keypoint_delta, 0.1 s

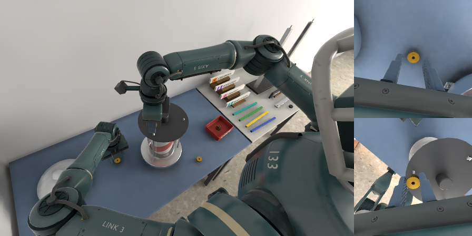R -27 444 328, 0 100 0, -5 0 100, 25. L -185 726 343, 0 100 0, 82 0 57, 40. Base. Camera 766, 9 77 63, 99 -11 0

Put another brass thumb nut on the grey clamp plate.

R501511501500500504501500495 L500508501
